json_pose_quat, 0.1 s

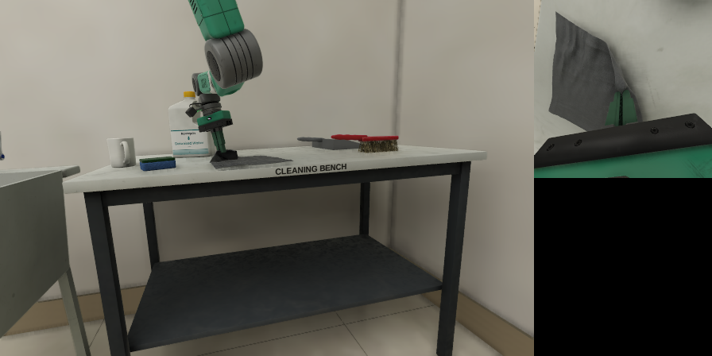R 329 -98 903, -11 -16 -98, 62 76 -20, 2. Base. Camera -604 -50 970, 96 -21 -18, -22 -97 -4
{"arm": {"position": [0.329, -0.098, 0.903], "rotation": [0.025, -0.334, -0.937, 0.095], "gripper": 0.002}, "base": [0.000, 0.000, 0.000]}

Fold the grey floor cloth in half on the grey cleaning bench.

{"arm": {"position": [0.334, -0.090, 0.905], "rotation": [0.025, -0.256, -0.959, 0.121], "gripper": 0.004}}
